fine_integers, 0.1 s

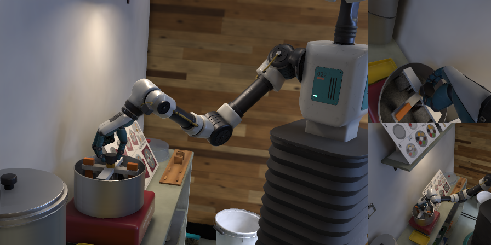R 562 -434 246, 0 1 -100, 87 -49 0, 27, tips 13 26 124, 24 69 125, 5 67 124, -10 41 57, -22 41 52. Base. Camera 1291 478 692, -73 -63 -27, -67 74 8
56243,-43393,24637,-27065,-15832,-127,2745,1333,2551,12390,2367,6934,12507,540,6658,12361,-987,4148,5671,-2179,4107,5170,0,0,0

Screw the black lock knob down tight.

56176,-43224,24753,-30268,-8295,58,1256,1933,5651,11290,2138,5173,11984,532,5541,11929,-992,4171,5611,-2179,4207,5070,-3,-5,-4
